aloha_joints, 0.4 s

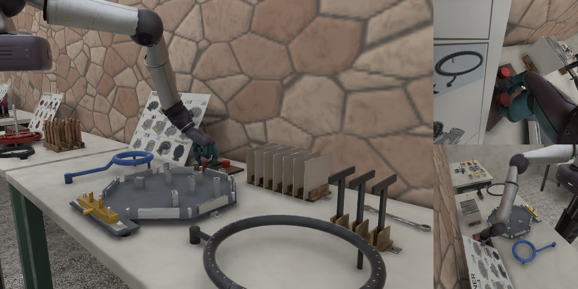R joints 5 102 46 62 57 -61 -54, 630 116 846, 0 0 -100, 75 -66 0, 22, tips 15 29 124, 23 66 125, 6 65 125, -10 40 64, -21 39 57. Torso joints 961. Base. Camera 157 -1024 1189, 41 89 -22, 91 -42 -2
[0.091, 1.787, 0.797, 1.085, 1.000, -1.058, -0.937, 0.23, 0.015, 0.029, 0.124, 0.023, 0.066, 0.125, 0.006, 0.065, 0.125, -0.010, 0.040, 0.064, -0.021, 0.039, 0.057, 0.961, 0.000, 0.000, 0.000]

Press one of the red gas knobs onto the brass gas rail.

[0.149, 1.692, 0.812, 1.226, 1.012, -1.094, -0.940, 0.07, 0.016, 0.045, 0.119, 0.023, 0.056, 0.123, 0.006, 0.058, 0.123, -0.010, 0.040, 0.059, -0.021, 0.039, 0.054, 0.961, 0.000, 0.000, 0.000]
